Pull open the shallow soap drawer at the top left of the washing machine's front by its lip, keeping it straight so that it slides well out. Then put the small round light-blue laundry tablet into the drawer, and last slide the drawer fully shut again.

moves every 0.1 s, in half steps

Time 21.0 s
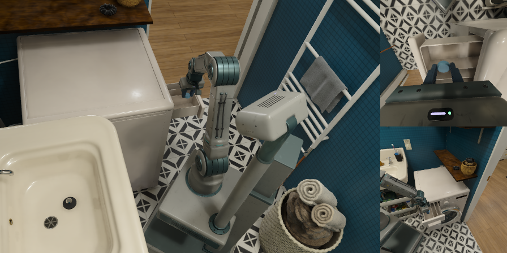C552 R548800523495599513406500466033e561684448

hold
hold
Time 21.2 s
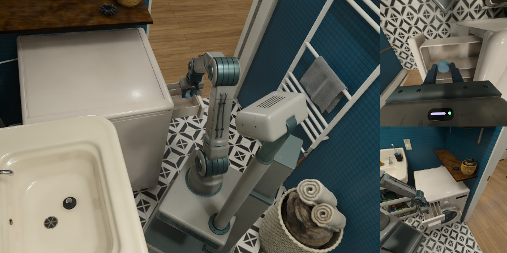C552 R547800523495599514406500466033e561684448

R502518500
R502536500
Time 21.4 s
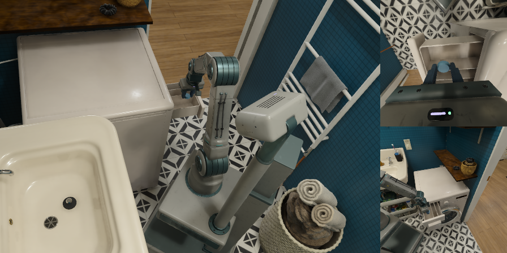C552 R548800523495599514406500466033e561684449

R500558498
R500570498
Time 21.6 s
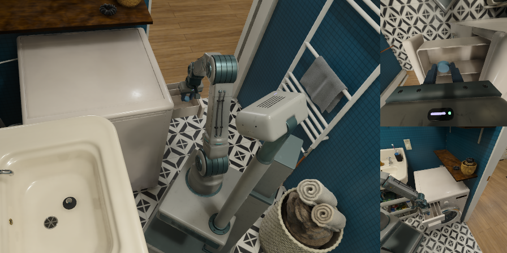C552 R548806523495599514406500466033e560686452

R500574498e496528558
R500570498e498530556
